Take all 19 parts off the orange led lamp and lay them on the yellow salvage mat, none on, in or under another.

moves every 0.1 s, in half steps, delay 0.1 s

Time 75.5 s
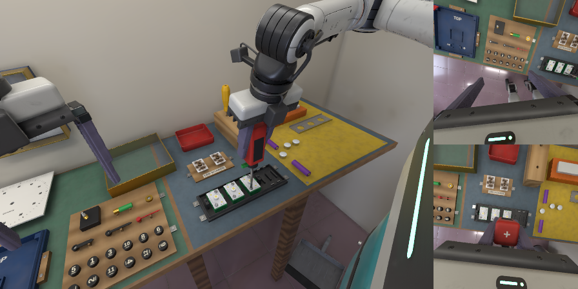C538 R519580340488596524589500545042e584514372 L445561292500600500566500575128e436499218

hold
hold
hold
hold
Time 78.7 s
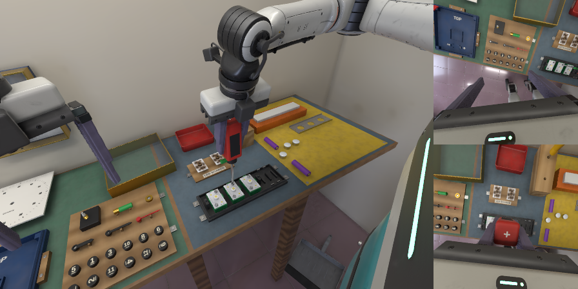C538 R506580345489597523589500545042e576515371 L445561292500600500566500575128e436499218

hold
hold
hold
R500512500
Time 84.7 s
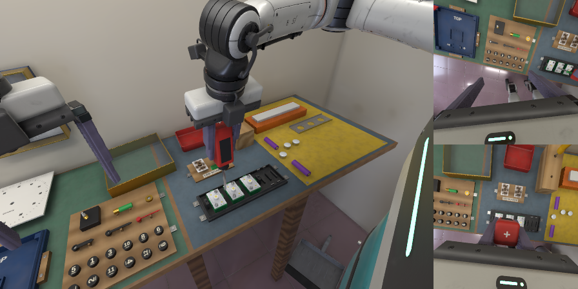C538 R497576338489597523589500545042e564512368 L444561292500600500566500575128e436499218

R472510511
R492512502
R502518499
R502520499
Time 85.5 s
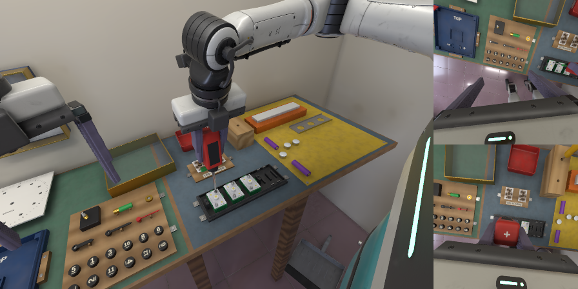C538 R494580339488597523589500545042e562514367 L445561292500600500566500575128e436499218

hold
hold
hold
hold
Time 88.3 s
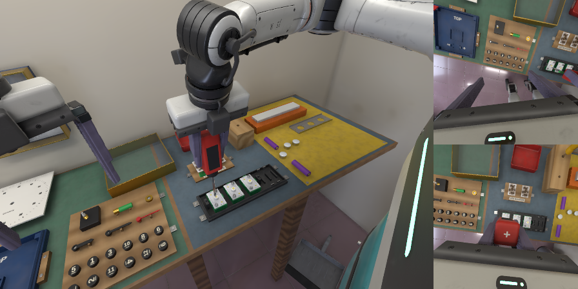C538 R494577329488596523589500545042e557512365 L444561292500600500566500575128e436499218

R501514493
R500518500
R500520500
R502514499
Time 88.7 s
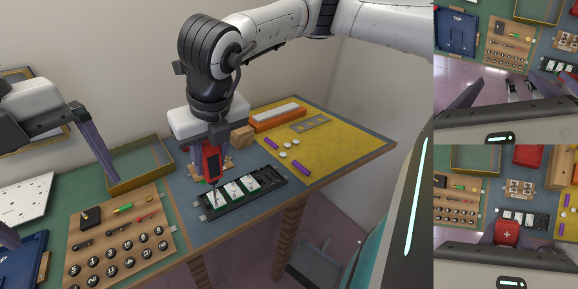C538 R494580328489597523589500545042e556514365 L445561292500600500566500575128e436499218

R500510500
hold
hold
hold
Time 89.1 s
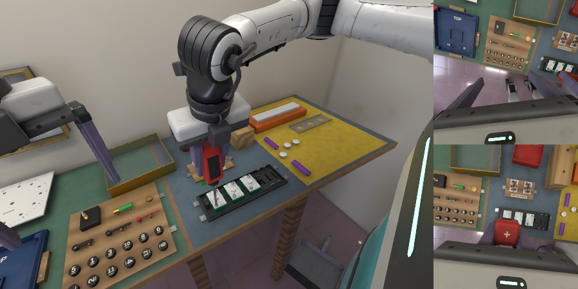C538 R494580328488597523589500545042e556514365 L445561292500600500566500575128e436499218

hold
R499510503
hold
hold
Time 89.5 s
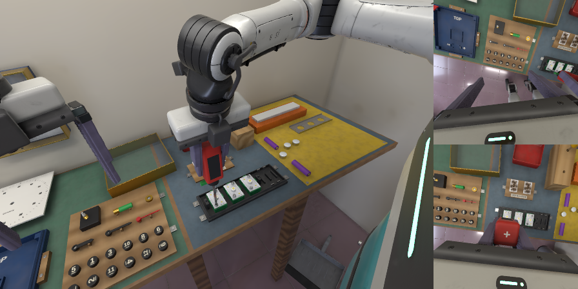C538 R494580328489597523589500545042e556514365 L445561292500600500566500575128e436499218

hold
R499510503
hold
hold
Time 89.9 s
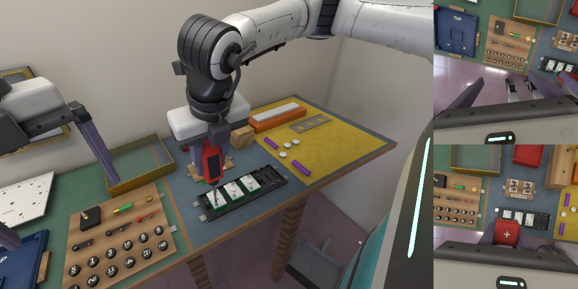C538 R494579328489597523589500545042e556514365 L445561292500600500566500575128e436499218

hold
R499510503
hold
hold
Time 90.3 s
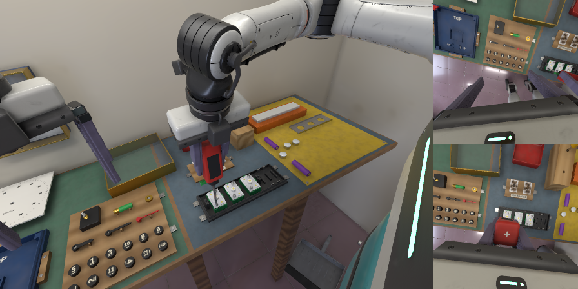C538 R494579328489597523589500545042e556514365 L445561292500600500566500575128e436499218

hold
R499510503
hold
hold
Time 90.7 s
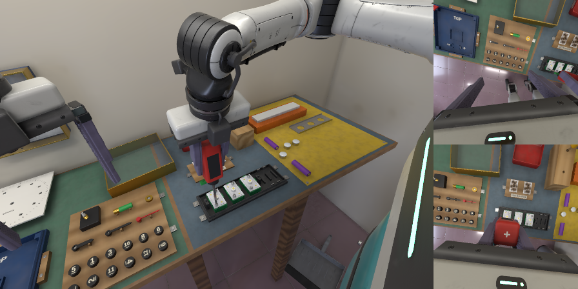C538 R494579328489597523589500545042e556514365 L445561292500600500566500575128e436499218

hold
R499510503
hold
hold
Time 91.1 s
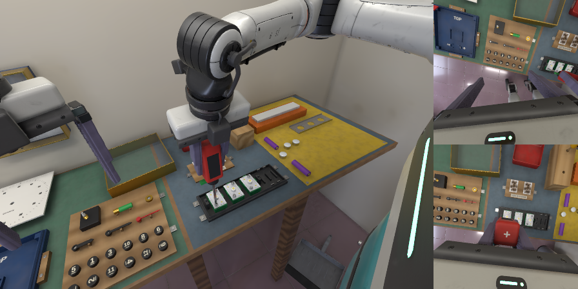C538 R494579328488597523589500545042e556514365 L445561292500600500566500575128e436499218

hold
hold
R501492502
R501472502
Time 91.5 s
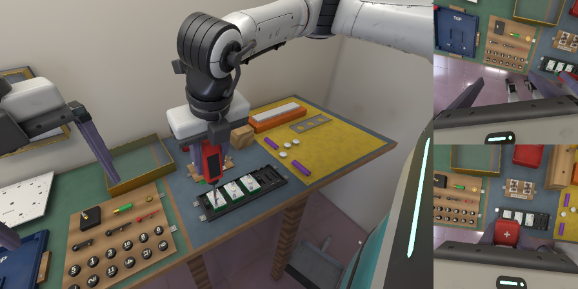C538 R494579328489597523589500545042e556513365 L444561292500600500566500575128e436499218

R501440506
R504422516
R512430548
R520452580e564480523
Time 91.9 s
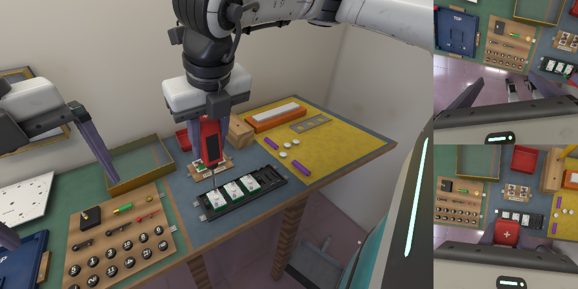C538 R495565333488597523589500545042e561507366 L444561292500600500566500575128e436499218

R526476597e575496526
R529492602e576508523
R528500605e570510517
R527500603
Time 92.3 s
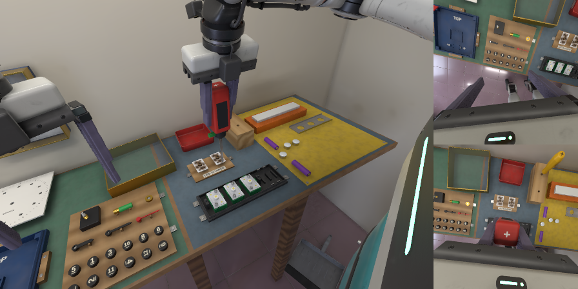C538 R502562356488597523589500545042e577508371 L444561292500600500566500575128e436499218

R527498603
R528498605
R528498605
R527498603
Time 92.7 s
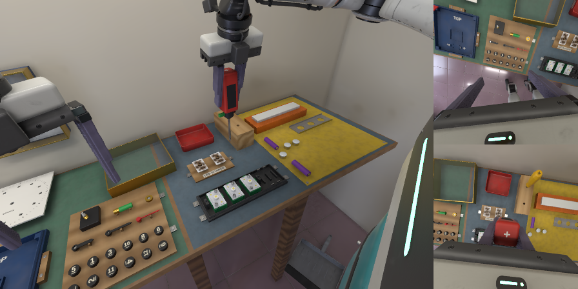C538 R508562379488597523589500545042e589510372 L444561292500600500566500575128e436499218

R527498603
R527498599
R523504583
R516508560
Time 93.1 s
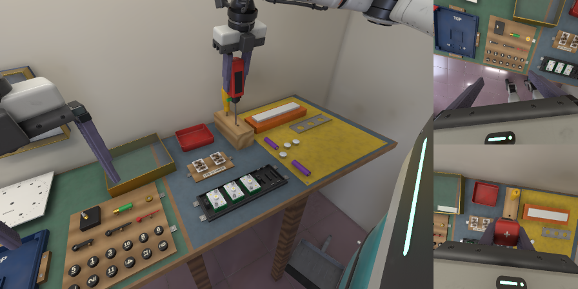C538 R514563400488597522589500545042e594512372 L444561292500600500566500575128e436499218

R507508530
R502506508
hold
hold
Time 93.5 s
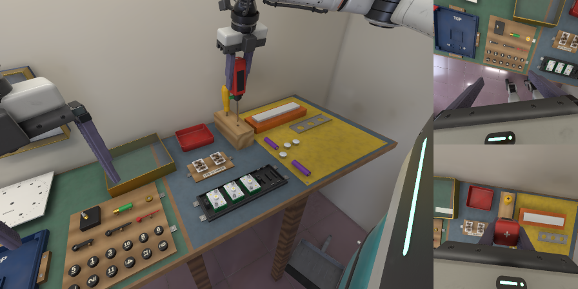C538 R515565404488597523589500545042e595513372 L444561292500600500566500575128e436499218

hold
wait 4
R501510497
R500522496
R501532497
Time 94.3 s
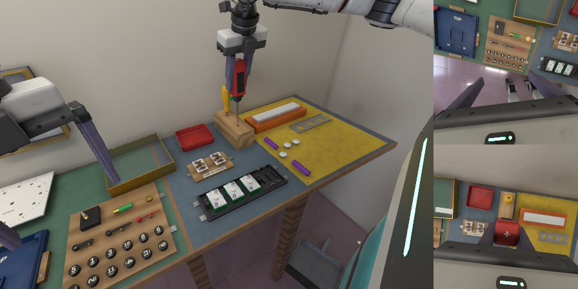C538 R515567404488597523589500545042e595514373 L444561292500600500566500575128e436499218

R500540500e503510501
R500556500e503512501
R500564500
R500552500
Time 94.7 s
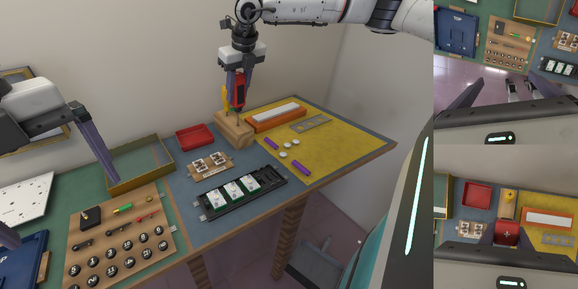C538 R515581404489597523589500545042e596517373 L444561292500600500566500575128e436499218

R501534497500500500522
R501516497
hold
hold
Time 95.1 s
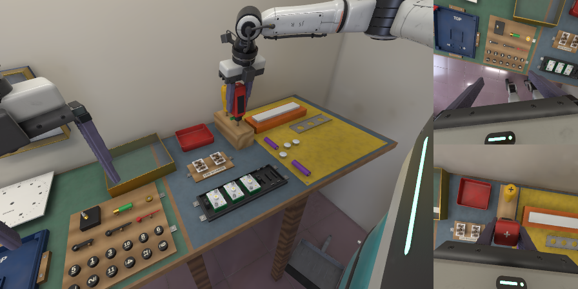C538 R515584403488597523589500545064e596519373 L444561292500600500566500575128e436499218

hold
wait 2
R507500487
R515500469
R529500444
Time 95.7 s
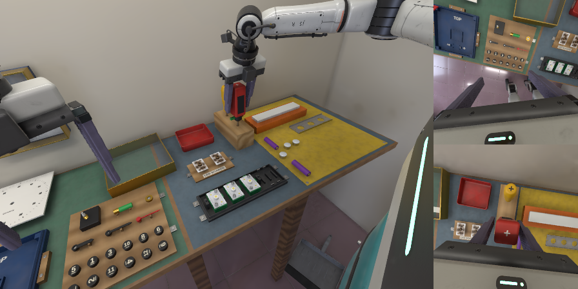C538 R516584401488597523589500545064e599519372 L444561292500600500566500575128e436499218

R538504421497500499460
R524522413494500497460
R503540412487500493460
R494550412485500492500
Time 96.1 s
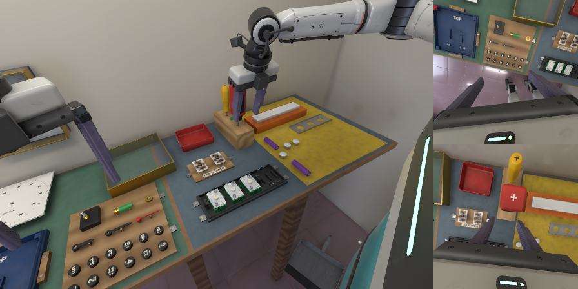C538 R521587385489597521589500545062e603520372 L445561292500600500566500575128e436499218

R493548411485500492469
R493548411485500492500e463510504
R494548412483500493500
R494544417483500493500
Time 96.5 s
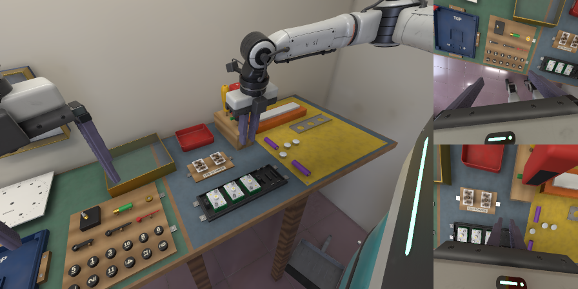C538 R520598365495599510589500545020e595524373 L445561292500600500566500575128e436499218

R495540426487500493500
R496528446491500496500
R498516467494500497500
R499508485
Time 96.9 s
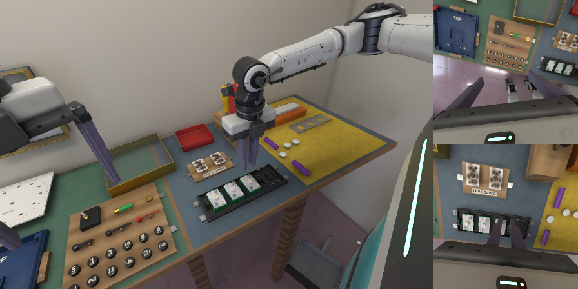C538 R519605351500600501590500544020e590527373 L444561292500600500566500575128e436499218

R501502497498500501500
R500500500
hold
R498502501
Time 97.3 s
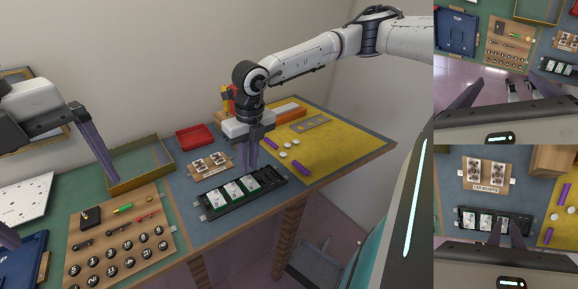C538 R519606350500600500590500544020e590527373 L445561292500600500566500575128e436499218

R498512501
R500524500
R501530502
R501528502
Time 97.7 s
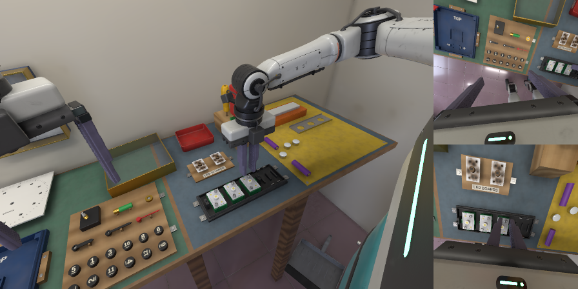C538 R519610350500600500590500544020e589529372 L444561292500600500566500575128e436499218

R500516500
hold
R500500500
R500500500500500500480
hold
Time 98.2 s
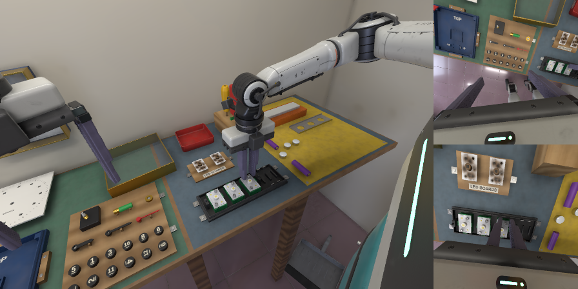C538 R519612350500600500590500544020e589530372 L444561292500600500566500575128e436499218

R500502500
hold
R500500500
hold
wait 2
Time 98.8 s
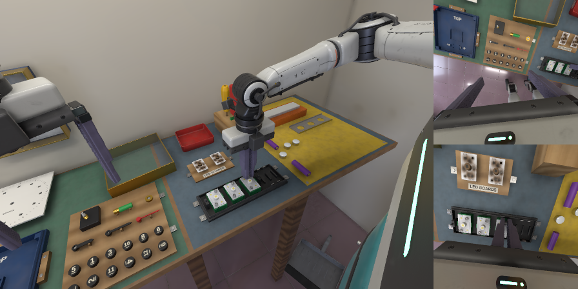C538 R519613350500600500590500544008e589530372 L444561292500600500566500575128e436499218

R500484500
R501468502
R514462513
R531468529499500498500
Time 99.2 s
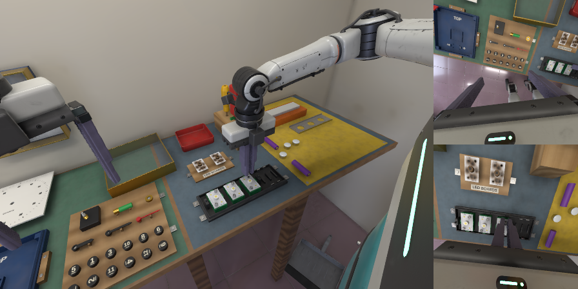C538 R521606352500600500590500545008e591528373 L444561292500600500566500575128e436499218

R550484544491500496500
R564498552484500491500
R572504559482500491500
R574506563485500492500
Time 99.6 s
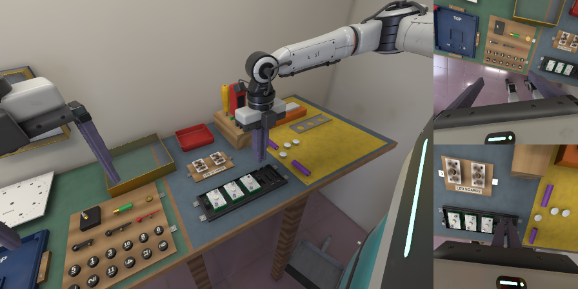C538 R533605362504599490590501545008e604526371 L444561292500600500566500575128e436499218

R574508563486500491500
R574508563486500491500e532494492
R570508565486500491500e526492493
R562508569486500491500
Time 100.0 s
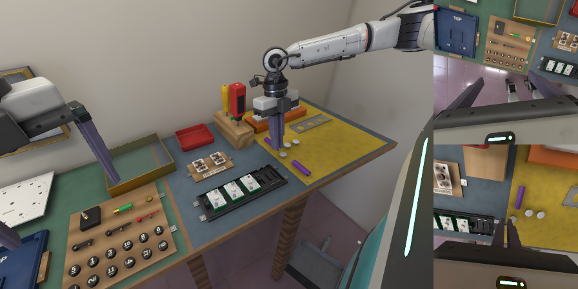C538 R549607376510597479590501544008e613525369 L444561292500600500566500575128e436499218

R536508572486498491500
R506506571489498492500
R492504554493500495500
R490502532
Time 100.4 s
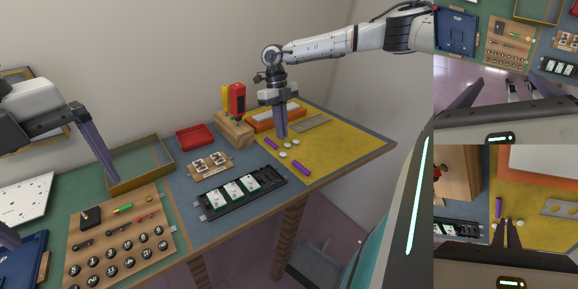C538 R553608391515594469590501544008e605527371 L444561292500600500566500575128e436499218

R492502515
hold
R498500501499500498500
hold
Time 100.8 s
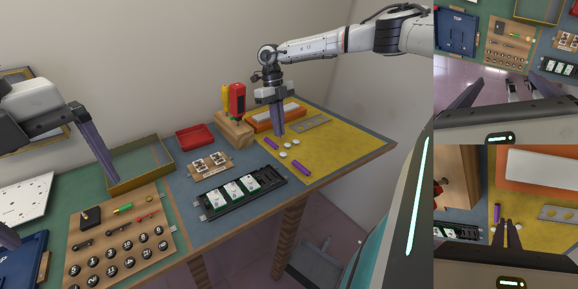C538 R552608393515594469590500544008e602527372 L444561292500600500566500575128e436499218

R500500500500500500500
hold
R500502500
R500514500
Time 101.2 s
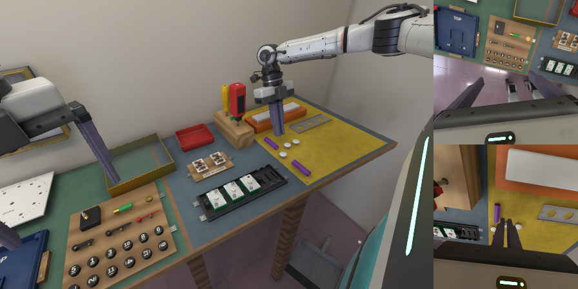C538 R552609393515594469590500544008e602527372 L444561292500600500566500575128e436499218

R500528500
R503534501
R501532502500500500512
R500520500
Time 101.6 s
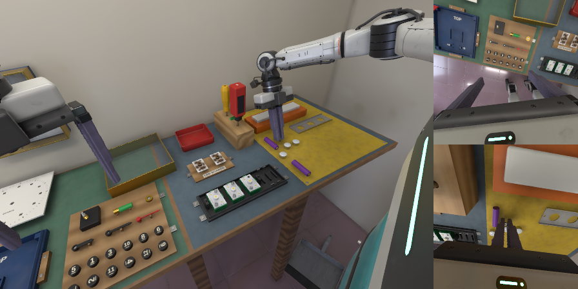C538 R553615393515594469590500544008e601530372 L445561292500600500566500575128e436499218

hold
hold
hold
hold
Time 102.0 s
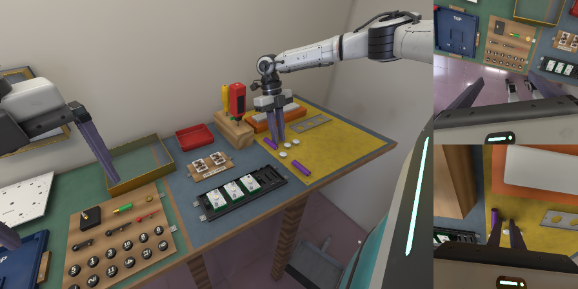C538 R552616393515594469590500544020e600530371 L444561292500600500566500575128e436499218

hold
hold
hold
hold
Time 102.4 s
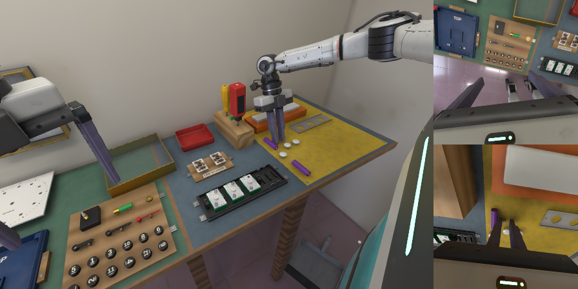C538 R552616393515594469590500544020e600530372 L444561292500600500566500575128e436499218

R500486500
R501470497
R509454479504500503500
R515450456506500503500
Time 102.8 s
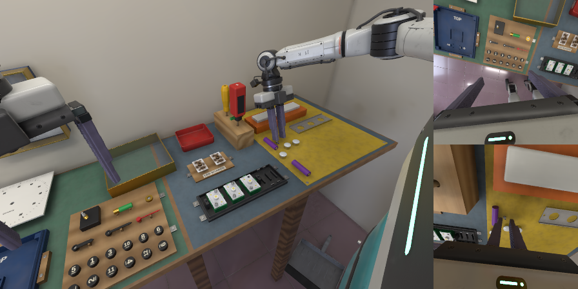C538 R553610391515594470590500544020e605528371 L444561292500600500566500575128e436499218

R505466429510500506500
R486490410513500507500
R460500408513500507500
R440502412513500507500e487496505
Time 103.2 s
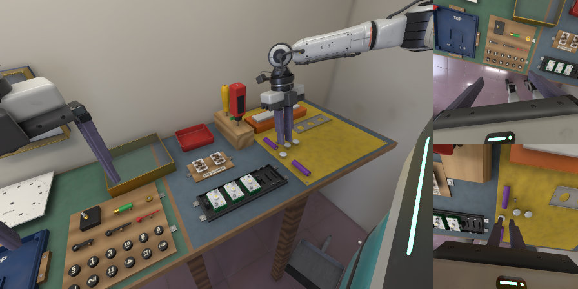C538 R548606371509598481590500544020e615525369 L445561292500600500566500575128e436499218

R430502415513500507500e463500511
R428500416513500507500e450502513
R430500415511500508500
R431500417511500508500
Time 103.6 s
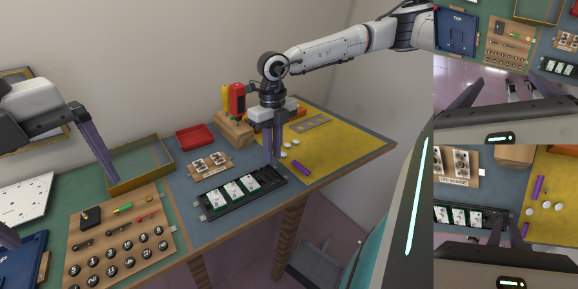C538 R535606355505599491589500545020e605526371 L444561292500600500566500575128e436499218

R433502420513500507500
R438500426512500505500
R455500445507500505500
R471500466505500504500
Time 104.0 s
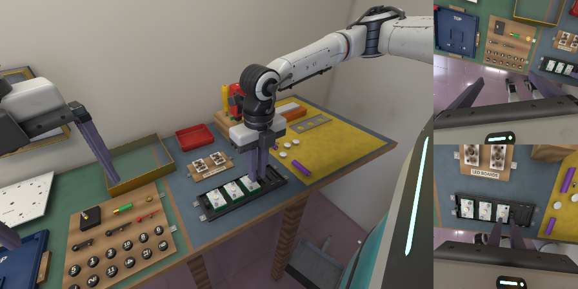C538 R522606339501600499589499545020e588528372 L444561292500600500566500575128e436499218

R487500484
hold
R500500500
hold
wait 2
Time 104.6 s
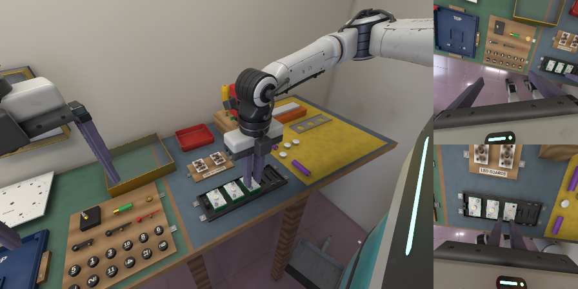C538 R520606337500600500589500545020e586529372 L444561292500600500566500575128e436499218

hold
R501502502
hold
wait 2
R500512500
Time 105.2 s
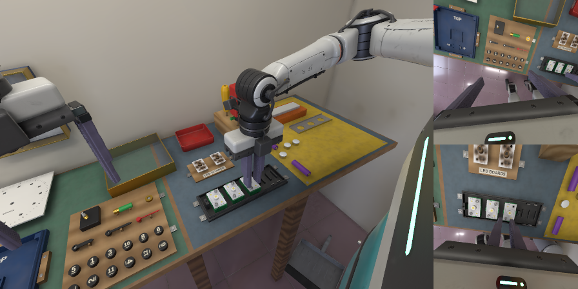C538 R520606338500600500589500545020e586529372 L444561292500600500566500575128e436499218

R500524500
R500530500
R500526500
R500516500
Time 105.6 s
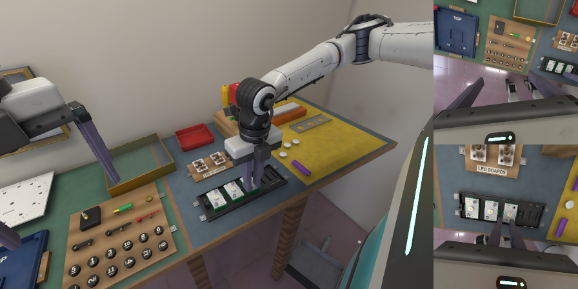C538 R520612337500600500589500545020e586531372 L444561292500600500566500575128e436499218

hold
hold
R500500500500500500480
hold
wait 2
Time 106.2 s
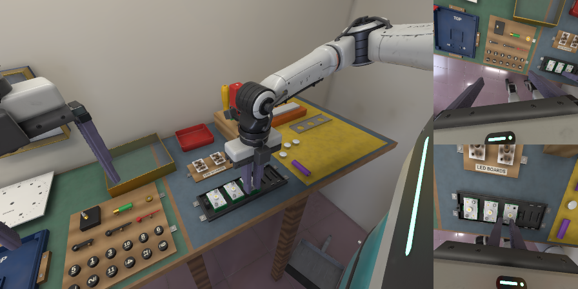C538 R520612338500600500589500545011e586532372 L444561292500600500566500575128e436499218

hold
hold
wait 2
R500484500
R503468501
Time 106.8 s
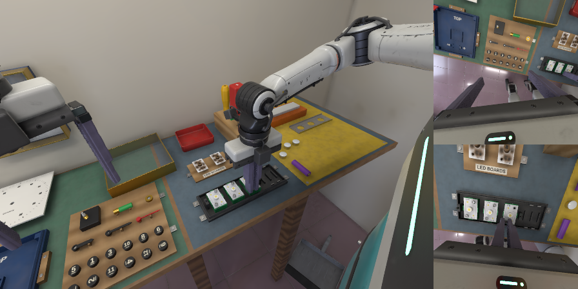C538 R520610338500600500589500545008e586531372 L444561292500600500566500575128e436499218

R516464514
R536468529497500499500
R558482542491500496500
R574496549484500491500e586484495
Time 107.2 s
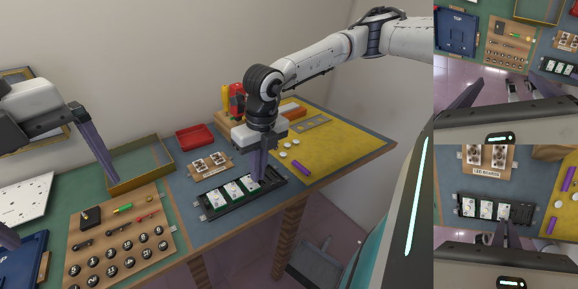C538 R530605344502600495589500545008e597527372 L444561292500600500566500575128e436499218

R582504556484500491500e589484489
R584506560485500492500
R584508560486500491500
R584508560486500491500
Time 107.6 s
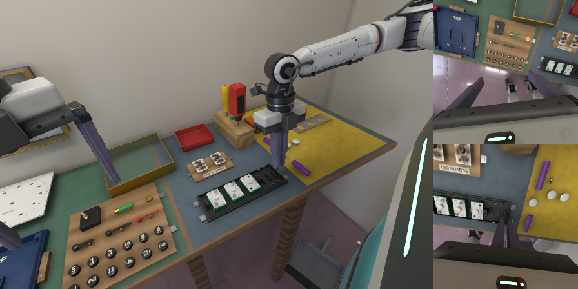C538 R546606356507599485589501545008e615525369 L445561292500600500566500575128e436499218

R584506560486500491500
R584506560486500491500
R580506557486500491500
R573504552489500492500
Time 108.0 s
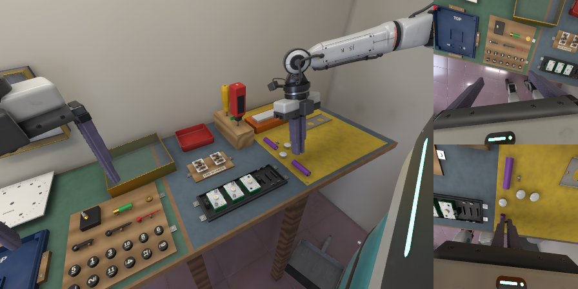C538 R566607370513595472590501544008e625524364 L444561292500600500566500575128e436499218

R555504539493500495500
R533502523495498496500
R515500510
R504500503
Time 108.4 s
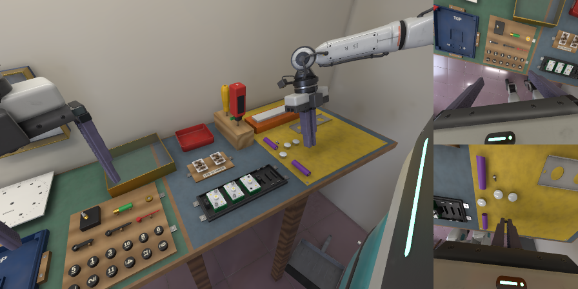C538 R573608375515594469589500545008e627524363 L444561292500600500566500575128e436499218

hold
hold
R500516500
R500530500
R500534500
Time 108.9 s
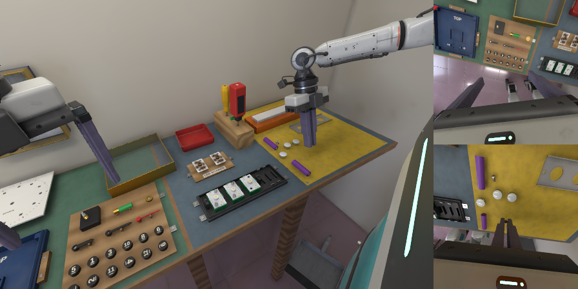C538 R573610375516594469589500545008e627525364 L444561292500600500566500575128e436499218

R498530501501502502512
R500518500
R500506500500500500500
hold
